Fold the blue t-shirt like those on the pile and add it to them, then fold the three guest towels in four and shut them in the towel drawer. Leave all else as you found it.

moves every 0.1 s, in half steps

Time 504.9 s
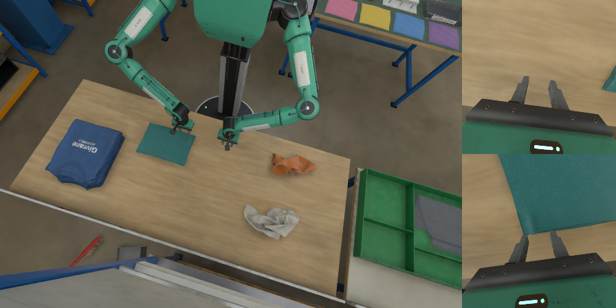C568 R455811402500600500403500525043e391714448 L518812387500600500403500525040e603712390

R498498504 B502560500
B502555500
B502548500
B501540500
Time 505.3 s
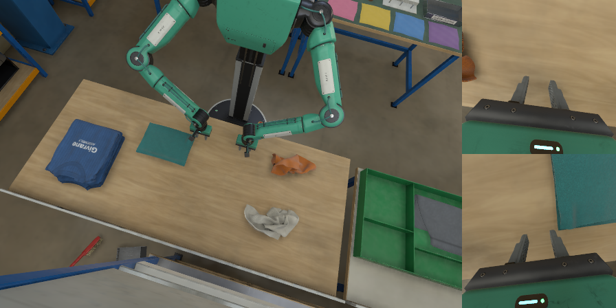C568 R480811395500600500403500525043e414714441 L543812380500600500403500525040e626712383

B501531500
B501521500
B500511500
hold
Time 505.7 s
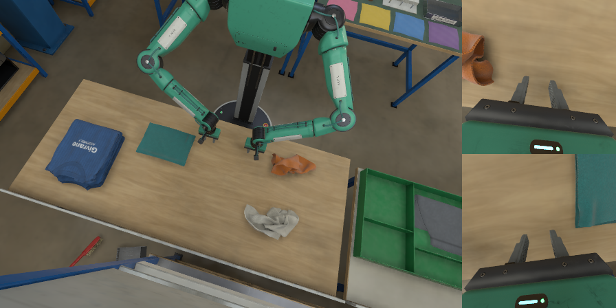C568 R492811392500600500403500525043e423714438 L555812377500600500403500525040e636712380

hold
hold
hold
hold
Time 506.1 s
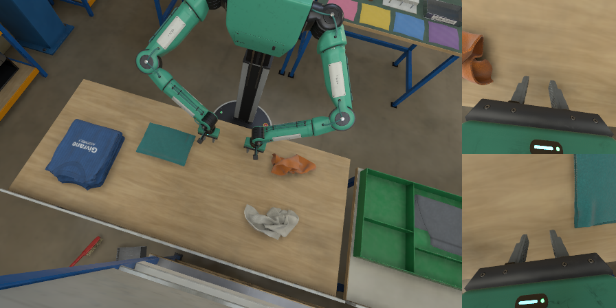C568 R491811392500600500403500525043e424714438 L554812377500600500403500525040e636712380

L513484500501500503500
L523466499501500507500
L536450497501500510500
L547440493505500512500
